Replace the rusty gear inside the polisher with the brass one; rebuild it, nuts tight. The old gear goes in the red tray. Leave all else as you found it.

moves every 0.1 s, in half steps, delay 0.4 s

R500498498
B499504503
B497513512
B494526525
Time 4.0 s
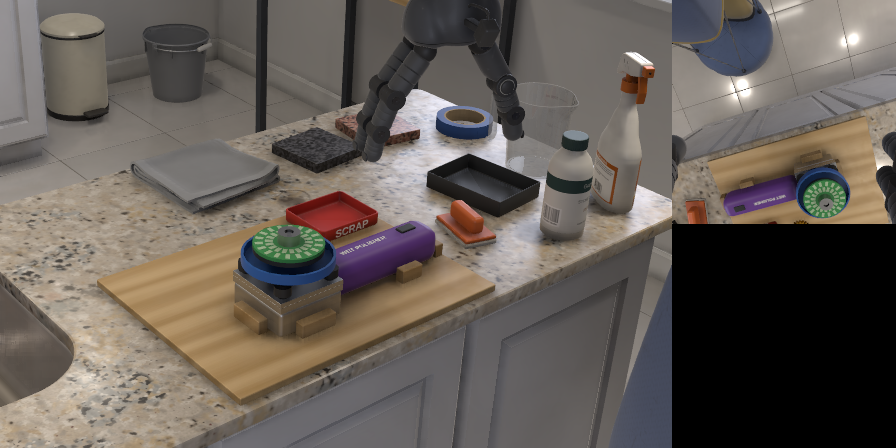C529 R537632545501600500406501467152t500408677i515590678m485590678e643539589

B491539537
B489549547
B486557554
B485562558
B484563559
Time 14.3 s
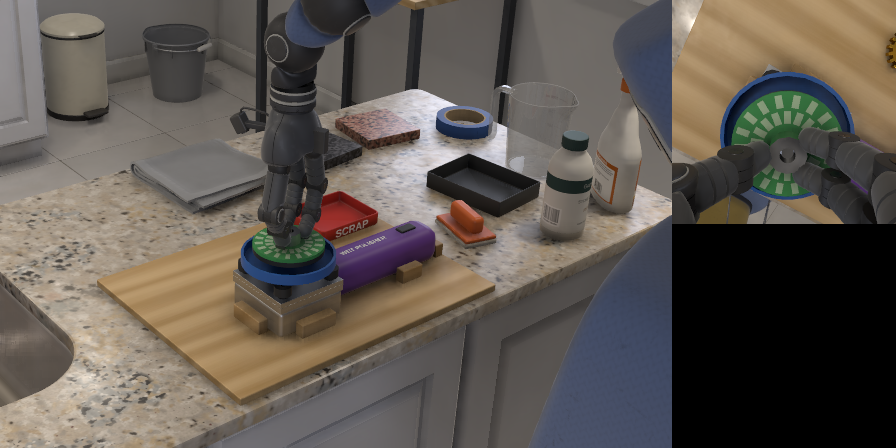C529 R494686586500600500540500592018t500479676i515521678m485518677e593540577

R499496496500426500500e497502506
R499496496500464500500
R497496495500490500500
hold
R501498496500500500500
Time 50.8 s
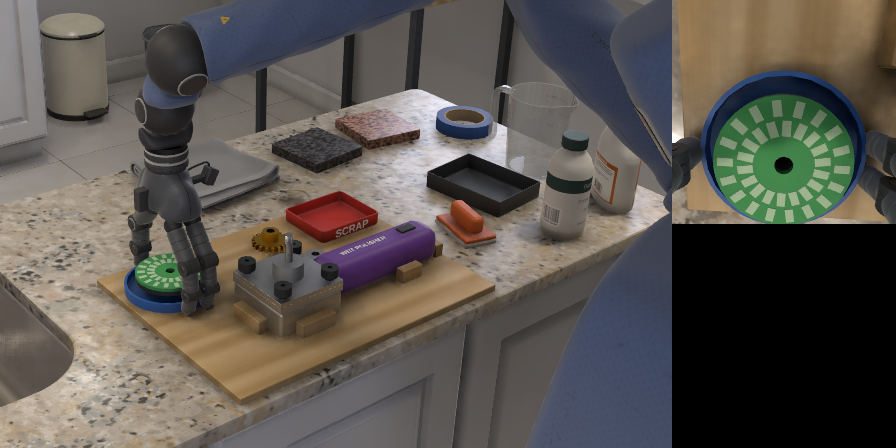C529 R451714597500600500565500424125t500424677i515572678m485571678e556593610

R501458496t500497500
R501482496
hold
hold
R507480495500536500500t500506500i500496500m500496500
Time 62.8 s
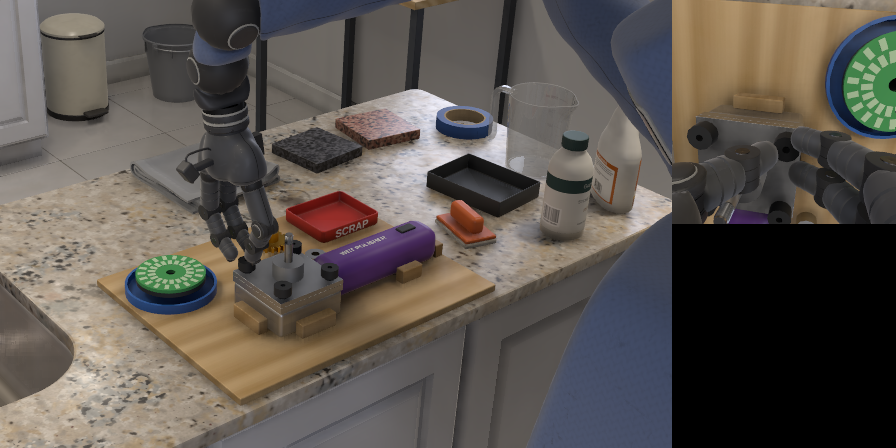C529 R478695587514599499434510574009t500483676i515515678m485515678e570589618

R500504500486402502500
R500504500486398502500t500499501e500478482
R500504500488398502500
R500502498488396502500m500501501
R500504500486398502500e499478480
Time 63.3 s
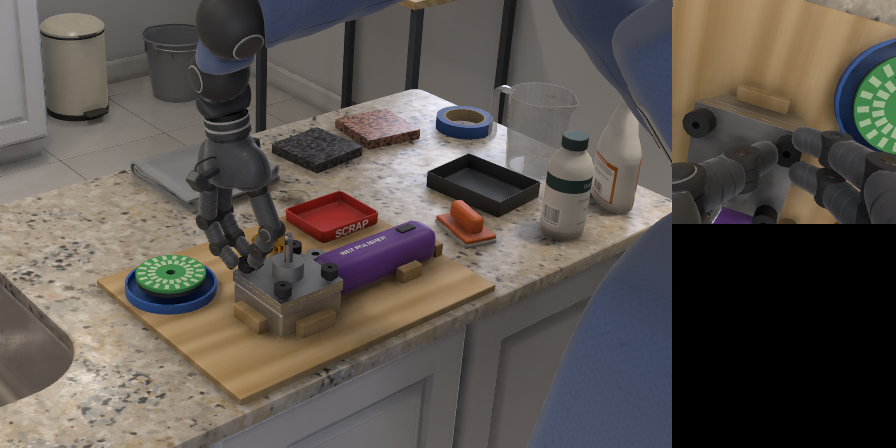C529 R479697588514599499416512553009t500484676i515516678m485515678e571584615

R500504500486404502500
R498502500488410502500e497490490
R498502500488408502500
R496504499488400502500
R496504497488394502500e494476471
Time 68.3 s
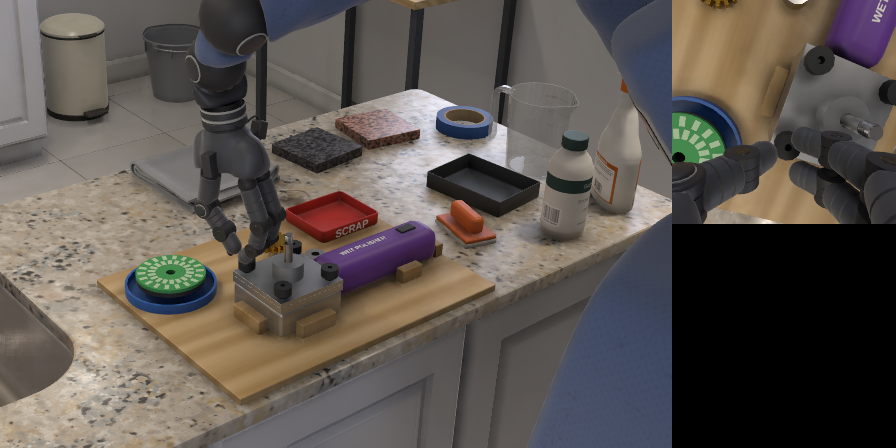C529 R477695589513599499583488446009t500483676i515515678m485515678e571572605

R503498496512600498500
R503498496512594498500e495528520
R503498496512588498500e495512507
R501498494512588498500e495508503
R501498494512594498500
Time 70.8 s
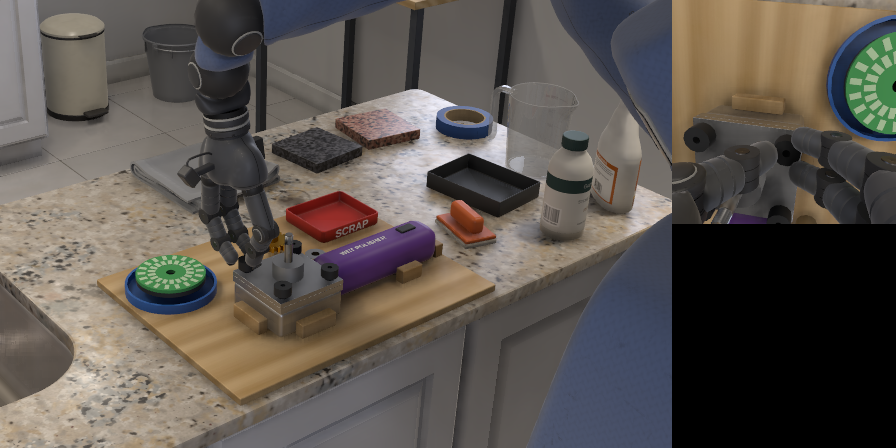C529 R479696587514599499433510574009t500483676i515515678m485515678e570585615

R500502500488406502500
R500502500488410502500
R498502500488408500500
R498502500488402500500t500501501
R496502497486398502500
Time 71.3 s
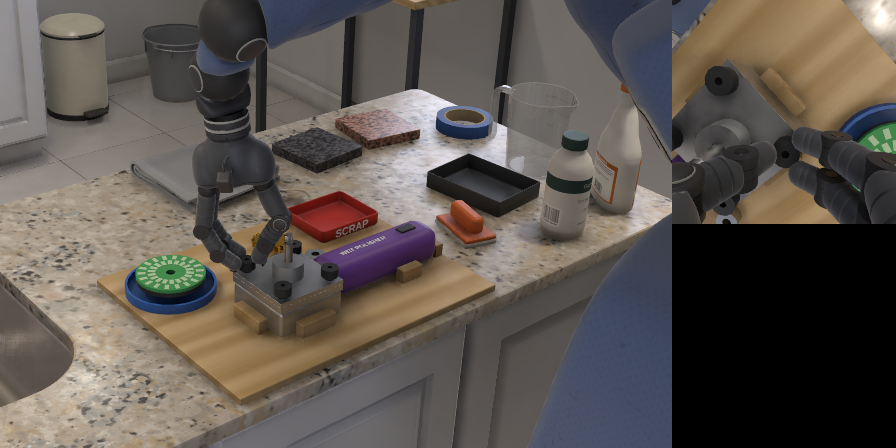C529 R479697588514599499401514502010t500482676i515516678m485515678e571577610

R496502497486394502500e497476475
R496504499486394502500t500502500
R496504497486392502500e495472465
R495504495484392502500m500499499
R495502495486394502500e493474463
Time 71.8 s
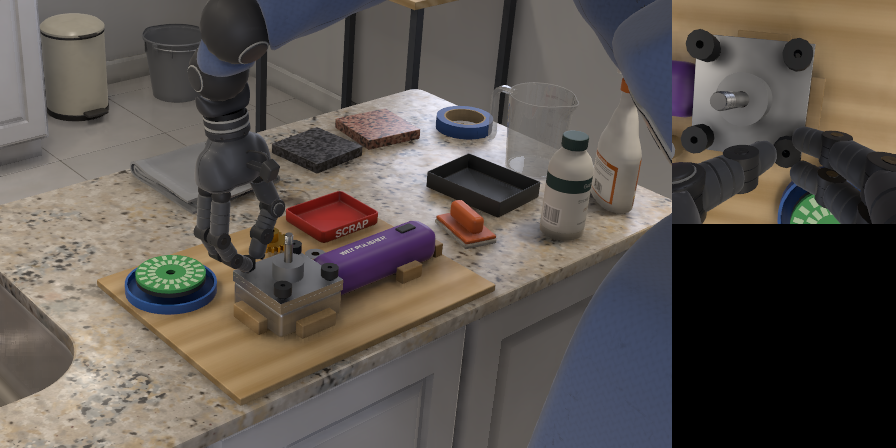C529 R479697588514599499427510432011t500482677i515516678m485516679e571572604

R497502495486394502500i500498500
R497502494486390502500m500498499e492474458
R497502494483388504500e492474456
R497500492484388502500t500503499i500496499
R497500494484388502500
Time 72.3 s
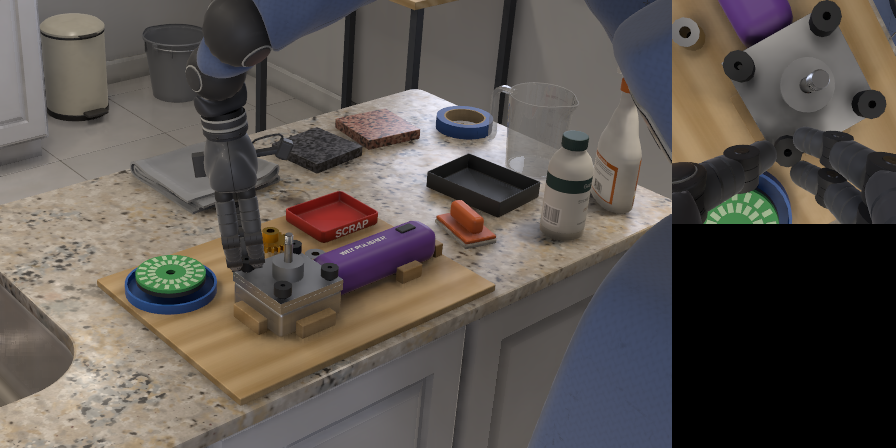C529 R478697589515599499513497401012t500482677i515517678m485516678e570564595

R497502492484388502500i500495499
R499500492483388504500m500498500e490478452
R499502494485388504500i500494498e487478446
R499500494485388504500i500493498m500497500
R499500494484390502500t500503499
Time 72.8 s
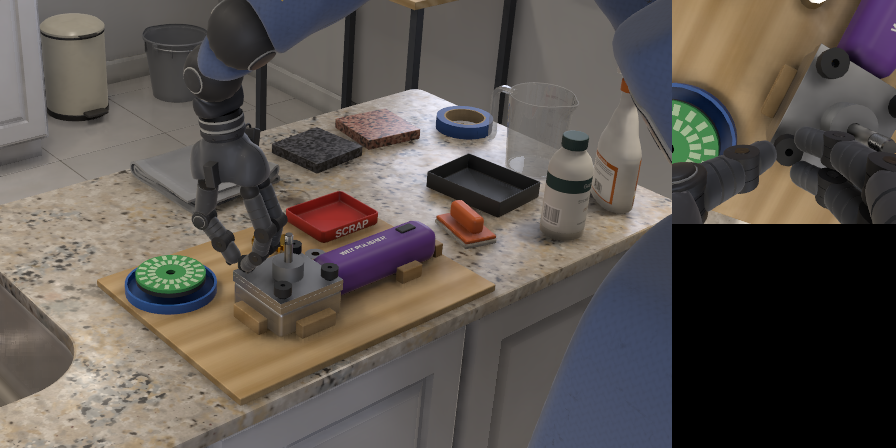C529 R478698588515599499593486466012t500482677i515518679m485516678e568556582

R501502494484394502500i500492498m500497499e492496483
R501502496486400502500e497502504
R501500496486402502500i500492498e501504510
R499500496486402502500i500492498m500497499e499504506
R499500494486402502500t500503498e499504506
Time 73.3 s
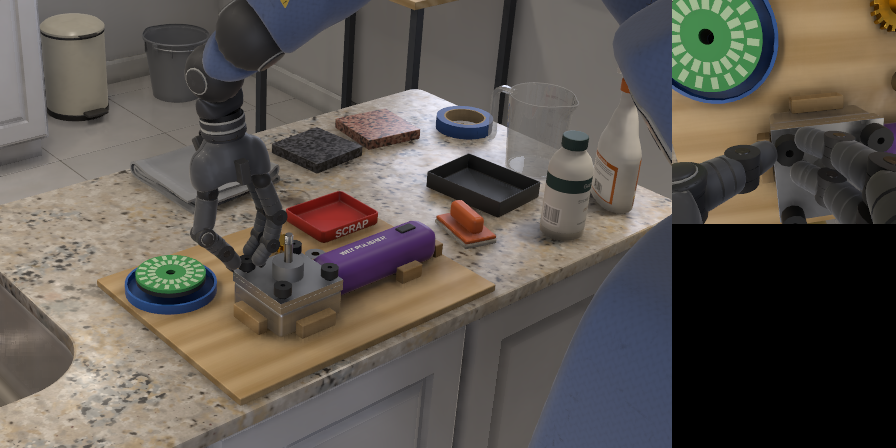C529 R478697588514599500584488553012t500483677i515518679m485516679e565550568

R499500494486400502500e499504506
R499500496486400502500t500504498i500493498e499504508
R499500496486402502500e497504508
R499500496488404502500i500494498e497504508
R497490495490432501500t500505498m500498499
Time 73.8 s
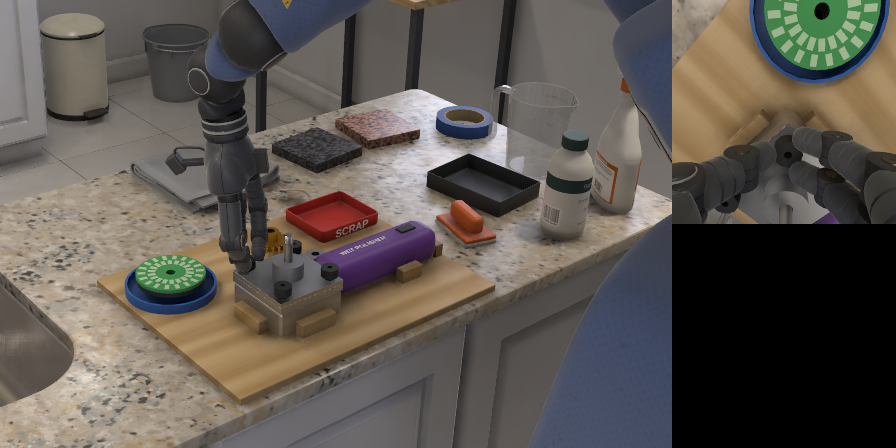C529 R479697588514599499503500600011t500482677i515516678m485516678e566549567

R495478493496472501500i500495498
R495478493504528501500
R499488496510576499500t500500501i500502501m500499500
R498498498512602498500t500497501i500505501m500501500
R496500497514608498500i500505502m500502501
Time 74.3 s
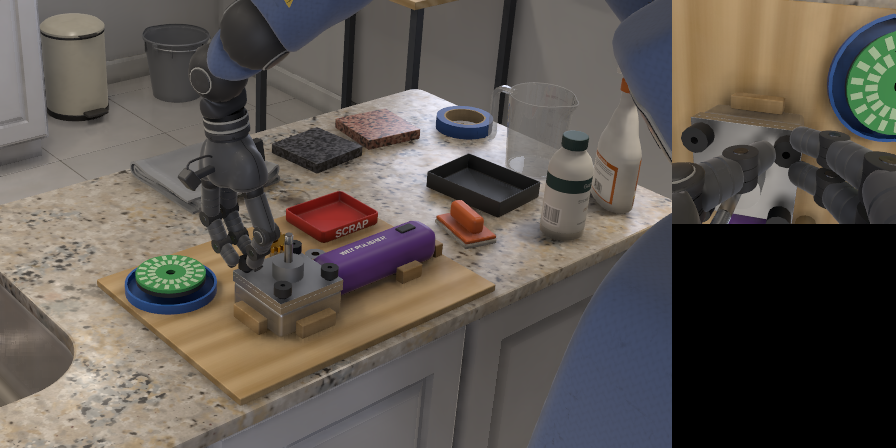C529 R479697588514599499431510571009t500482676i515514678m485515678e566549567

R496498497516608498500t500498501i500504501
R497496495516608498500
R497498495514610498500e502548575
R498500498514608498500e502564591
R500500502514608498500
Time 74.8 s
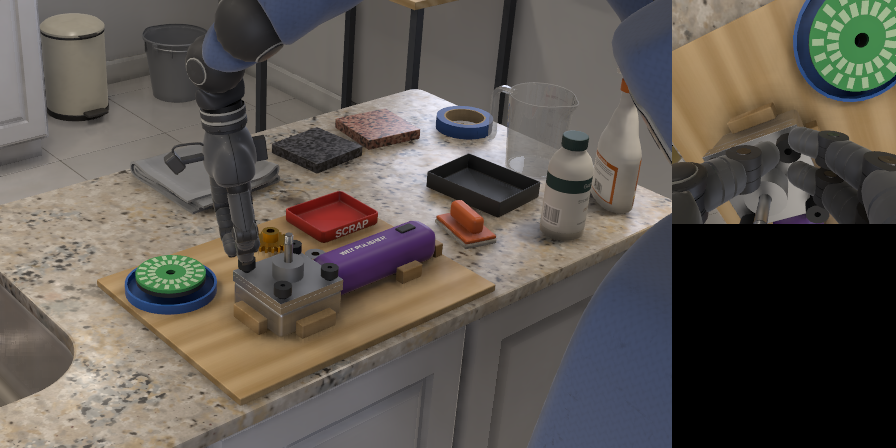C529 R478694587514599499476505597006t500485676i515513677m485514677e569551576

R498498502516608498500
R498496498516608498500
R499498496514604498500
R500500498510572497500
R500500498504532499500
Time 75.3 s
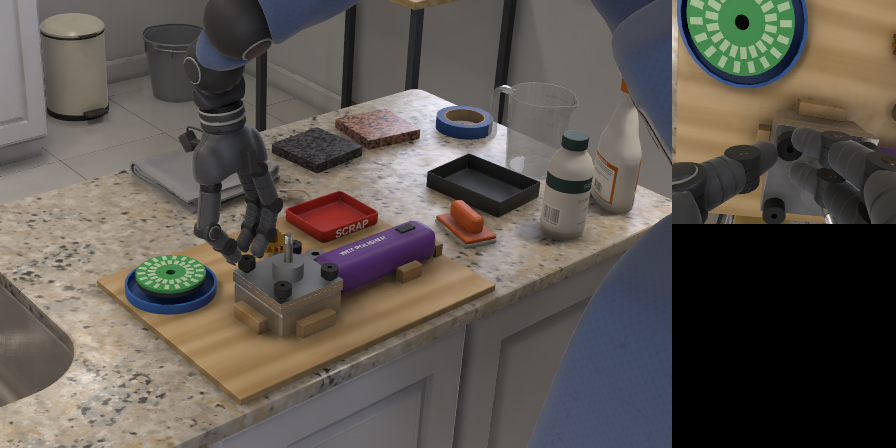C529 R477695588514599498574491567009t500483677i515516678m485515678e571563595

hold
hold
R503512496
R504524499500494498500
R502520498496466499500
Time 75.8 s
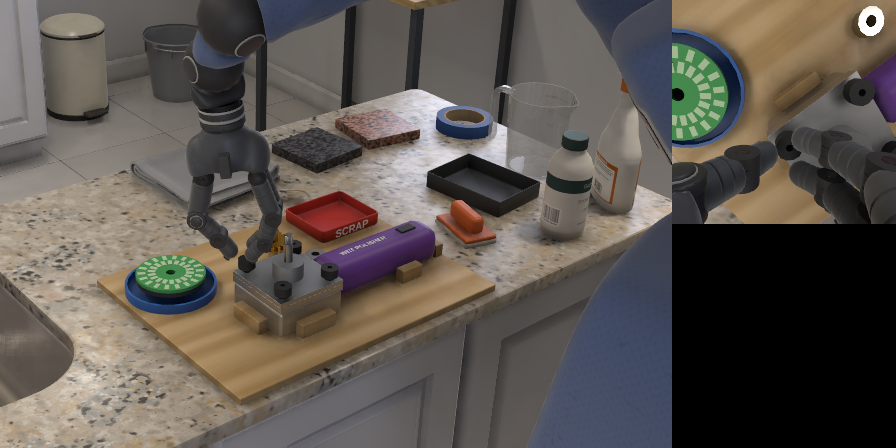C529 R477694588514599499599486500009t500483677i515516678m485515678e571570603

R501516496492436501500e492490483
R499514496488418502500i500502503e495484477
R499514496488414502500e497484477
R501514496488414502500i500502504e499486480
R503510494488422502500e498484482
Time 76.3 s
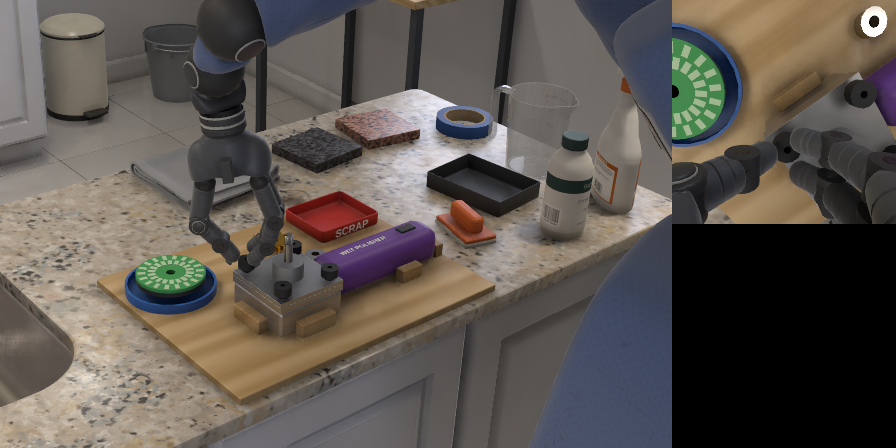C529 R478696588514599499599486509009t500483677i515514676m485515678e570570602

R499498494490448501500i500502504e502488488
R497488494494478501500
R496484497i500499500
hold
Ri500498498
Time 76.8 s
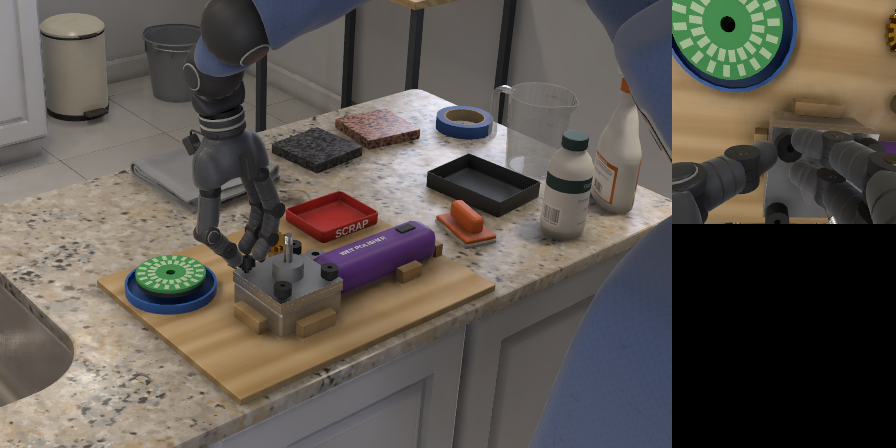C529 R478696588515599500572489568009t500483677i515515676m485515678e569563593

hold
R501498496t500496500i500503499m500503500
R503498496501500508500t500493500i500507500m500507500
R506496497502500516500i500507500
R510498499503500521500
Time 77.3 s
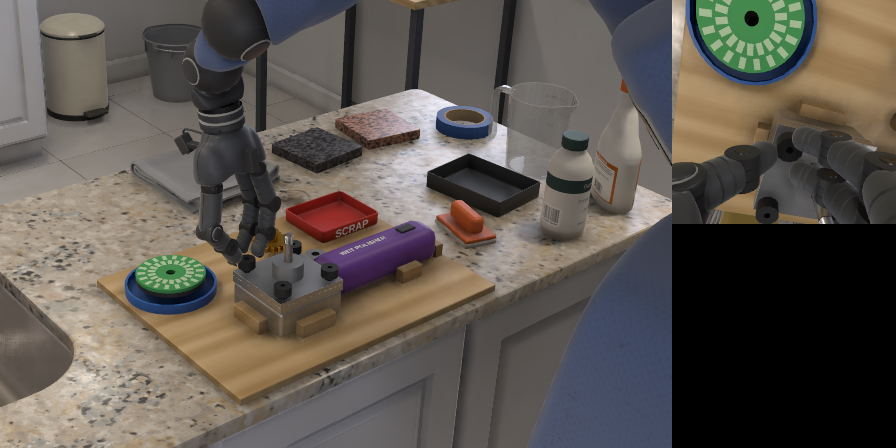C529 R477695587514599499561492579010t500483677i515516679m485515678e570562593

R510504497502500518500
R505510497501500510500
R499514496
R497518495
R499518496
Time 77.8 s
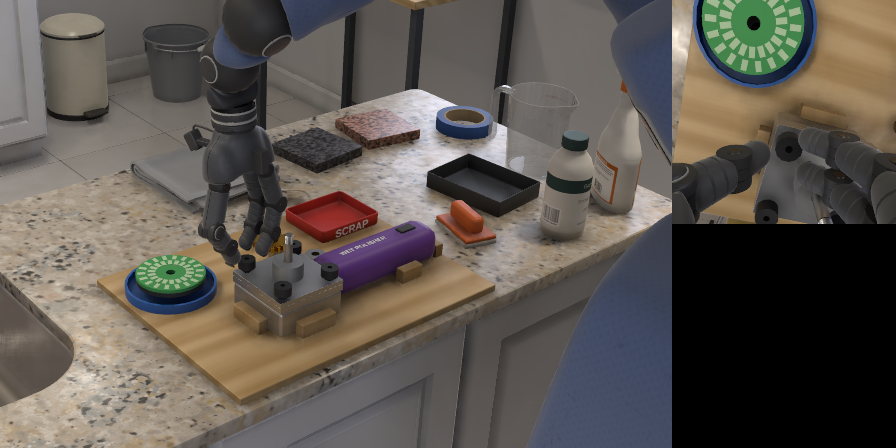C529 R478695587505600500561497579022t500477677i515522678m485522678e577561598

hold
hold
R503498496
hold
hold
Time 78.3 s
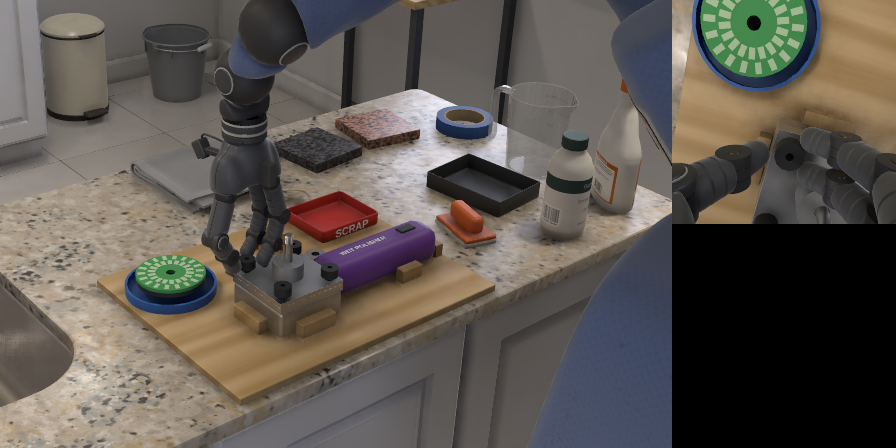C529 R478698587501600500561499579023t500476677i515522678m485522678e579563602

R498498498
hold
R498498498
hold
hold
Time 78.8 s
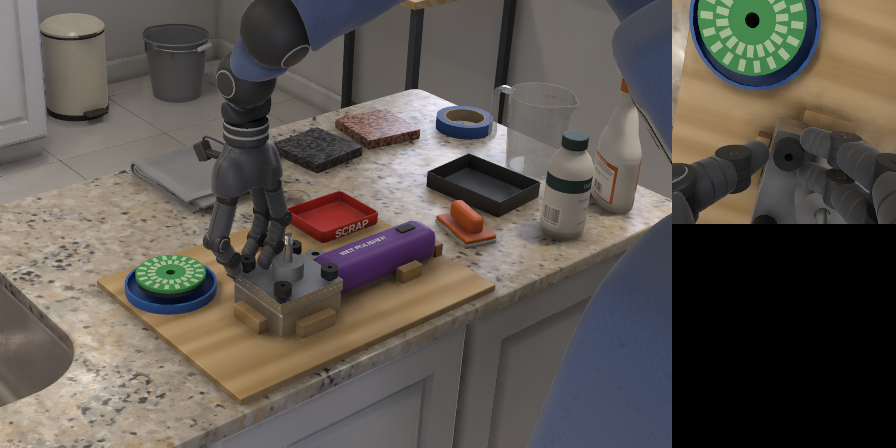C529 R479699587501600500561499579023t500476677i515522678m485522678e579564602

hold
R501498496500500502500t500505500i500495500m500495500
R501498496500498502500
R500498498500496500500t500505500i500495500m500495500
R500498498500494500500t500505500i500498500m500495500
R499498496500494500500t500502499m500499499
R501498496500490500500t500505497i500496498m500496498
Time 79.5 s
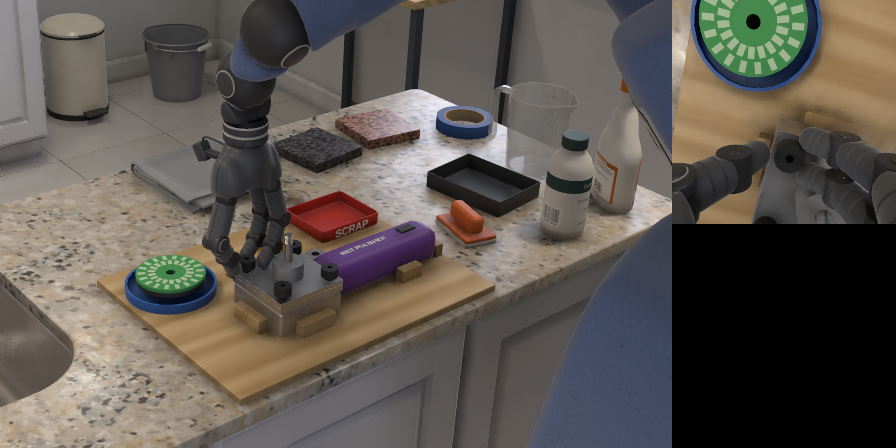C529 R479699587500600500561500579020t500478677i515521678m485521678e579564602

R501498496502458500500t500508496i500493497m500493497
R503496496502424500500t500506498i500494498m500494498e494478471
R503496496502406500500t500506498
R501496496500402500500t500507498i500494498m500494498e495474463
R500498498500402500500t500508497m500493498
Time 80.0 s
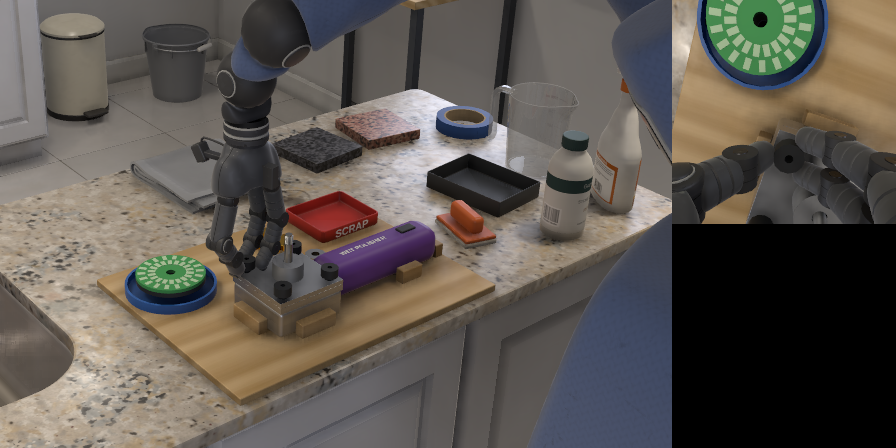C529 R479699587500600500554500584013t500482676i515518678m485518678e580564602

R502498498500404500500t500508497i500493498
R502498498500414502500
R500498498500422502500e492480467
R500496498500438500500i500494498e485472447
R499492496502466500500
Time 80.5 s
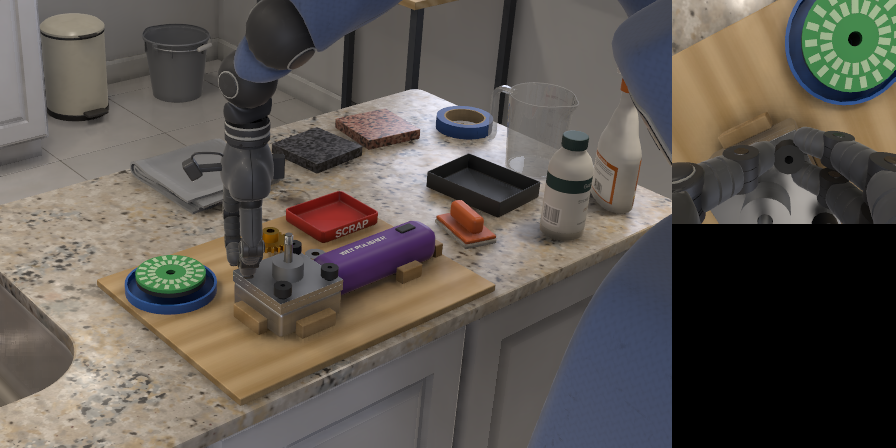C529 R479699587500600500472500596012t500482676i515517678m485517678e579557593

R499490496
hold
hold
Rt500507497i500496498m500494498
hold
